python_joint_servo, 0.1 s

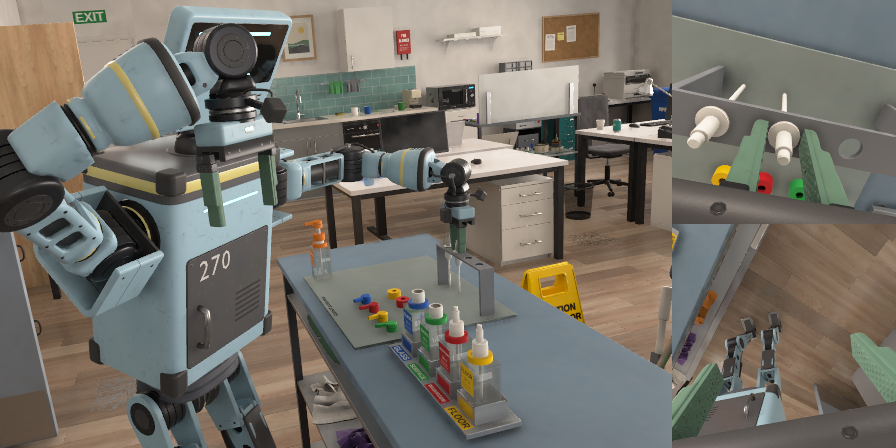R joints 146 50 -96 101 -55 112 -124, 361 -269 1335, 0 0 -100, 0 -100 0, 110. L joints 92 87 -87 84 -90 84 -139, 365 629 1000, -1 0 -100, 70 -71 -1, 28. Torso joints 505. Base. Camera 886 -922 1515, -49 84 -25, 87 48 -9
right.servo_j([2.548, 0.871, -1.680, 1.760, -0.957, 1.947, -2.158])
right.gripper.move(0.110)
left.servo_j([1.601, 1.517, -1.523, 1.464, -1.570, 1.469, -2.419])
left.gripper.move(0.028)
torso.move(0.505)
base.move(0.000, 0.000, 0.000)

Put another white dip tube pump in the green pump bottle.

left.gripper.move(0.000)
